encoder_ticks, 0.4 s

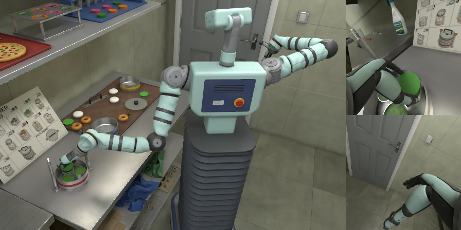R joints 103 103 -105 123 -133 63 -98, 456 -384 1169, 22 27 -94, 77 -63 0, 81, tips 13 -10 103, 18 89 104, 3 90 105. L joints -33 13 87 89 45 -69 68, -169 736 925, 32 26 -91, 62 -78 0, 37, tips 13 -6 104, 13 -73 106, 6 -38 53. Torso joints 359. Base. Camera -1141 365 1884, 81 -9 -57, -9 -100 4
3219,3218,853,3444,531,2766,931,81,13,-10,103,18,89,104,3,90,105,1674,2199,3033,3066,2558,1260,2824,37,13,-6,104,13,-73,106,6,-38,53,359,0,0,2048

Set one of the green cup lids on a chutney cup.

3219,3218,853,3444,531,2765,931,81,13,-10,103,18,89,104,3,90,105,1680,2195,3028,3054,2547,1279,2816,22,15,-18,104,14,-61,105,6,-38,53,359,0,0,2048
